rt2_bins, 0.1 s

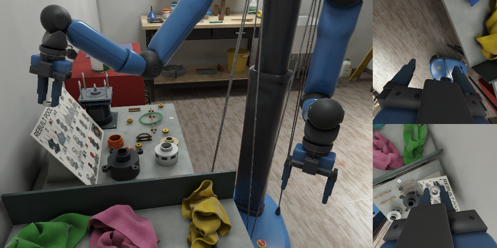R 632 -434 373, 29 -10 -95, 44 -87 22, 26. L 410 265 192, 11 2 -99, 0 -100 -2, 94. Base. Camera 1057 275 724, -74 -44 -50, -51 86 1

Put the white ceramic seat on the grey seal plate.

0 111 116 123 126 126 127 207 128 128 128 128 128 128 0 128 128 128
